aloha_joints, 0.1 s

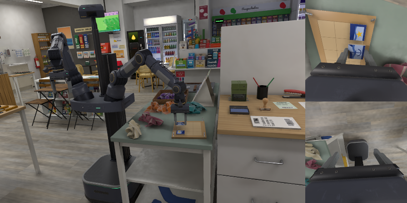R joints -47 35 -18 83 -7 74 34, 446 5 306, 0 0 -100, 0 -100 0, 110. L joints 55 45 -20 64 8 54 -63, 281 709 59, 0 0 -100, 14 -99 0, 49. Torso joints 558. Base. Camera 1492 956 576, -91 -31 -28, -31 95 -8
[0.964, 0.785, -0.347, 1.118, 0.137, 0.942, -1.101, 0.44, -0.812, 0.616, -0.311, 1.446, -0.126, 1.288, 0.585, 1.00, 0.558, 0.000, 0.000, 0.000]

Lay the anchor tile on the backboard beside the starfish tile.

[0.965, 0.789, -0.346, 1.115, 0.137, 0.940, -1.101, 0.39, -0.812, 0.616, -0.311, 1.446, -0.126, 1.288, 0.585, 1.00, 0.558, 0.000, 0.000, 0.000]
